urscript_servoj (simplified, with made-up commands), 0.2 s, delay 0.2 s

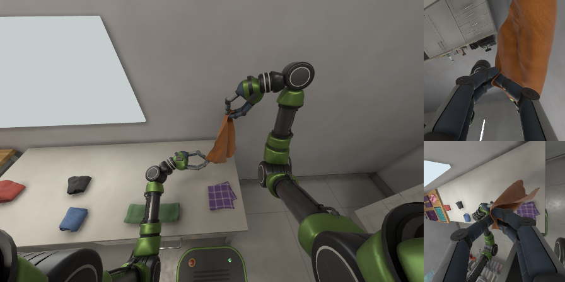R joints 6 44 116 80 -106 155, 558 -97 1251, 13 50 -85, -10 -85 -52, 0, tips 0 -7 146, 12 5 147, -12 4 147. L joints 2 -2 104 102 -58 164, 493 5 1022, -8 -100 0, 90 -7 42, 0, tips 0 8 146, 12 -1 147, -12 -2 147. Torso joints 597. Base. Head -3 49. Camera 112 -4 1600, 66 -3 -75, -5 -100 0
right: servoj([0.1093, 0.7745, 2.0239, 1.3956, -1.8570, 2.7124])
right: rq_move(255)
right: set_thumb([0.000, -0.007, 0.146])
right: set_index([0.012, 0.005, 0.147])
right: set_middle([-0.012, 0.004, 0.147])
left: servoj([0.0319, -0.0423, 1.8117, 1.7758, -1.0052, 2.8609])
left: rq_move(255)
left: set_thumb([0.000, 0.008, 0.146])
left: set_index([0.012, -0.001, 0.147])
left: set_middle([-0.012, -0.002, 0.147])
set_torso([0.597])
set_base([0.000, 0.000, 0.0000])
set_head([-0.0494, 0.8492])

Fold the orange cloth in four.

right: servoj([0.1549, 0.7677, 2.0218, 1.3758, -1.8690, 2.7534])
right: set_thumb([0.000, 0.009, 0.139])
right: set_index([0.012, -0.006, 0.142])
right: set_middle([-0.012, -0.009, 0.142])
left: servoj([0.0938, 0.0676, 1.8449, 1.6553, -1.1868, 2.8519])
left: rq_move(254)
left: set_thumb([0.000, -0.007, 0.139])
left: set_index([0.012, 0.010, 0.141])
left: set_middle([-0.012, 0.010, 0.141])
set_head([-0.0513, 0.8511])
